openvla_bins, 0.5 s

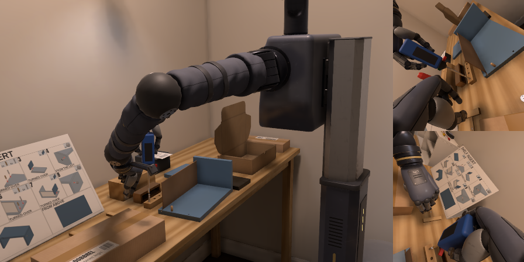R -169 69 1315, 0 98 19, -98 4 -21, 35, tips 14 21 124, 24 71 125, 5 71 125, -10 43 56, -22 42 51. L -212 196 1209, -23 88 43, -30 35 -89, 6, tips 14 -32 125, 15 -62 126, 7 -43 74, -10 -40 66, -22 -39 59. Base. Camera 569, -4 -97 -23

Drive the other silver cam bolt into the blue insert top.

127 130 128 128 128 128 55 128 128 128 128 128 128 128 128 128 128 128 128 128 128 128 128 128 128 128 128 128 14 128 128 128 128 128 128 128 128 128 128 128 128 128 128 128 128 128 128
